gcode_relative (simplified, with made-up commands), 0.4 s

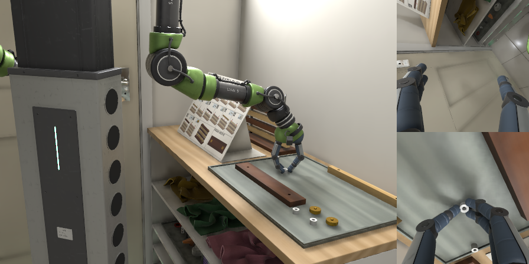R 257 -537 26, 0 0 -100, -18 98 0, 8, tips 0 -13 146, 12 13 147, -12 12 147. L 236 193 66, 76 -13 -64, -63 11 -77, 126, tips 0 75 145, 12 -74 147, -12 -74 147. Base. Camera -929 -583 475, 92 27 -28, 29 -96 2

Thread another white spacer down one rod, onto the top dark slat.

T1 G91 G1 X2.1 Y0.4 Z14.6 A0.0 B0.0 C-0.5 S0.0
T1 M100 (thumb) 0.0 4.7 -3.0
T1 M100 (index) 0.0 -3.0 -2.1
T1 M100 (middle) 0.0 -1.6 -1.4
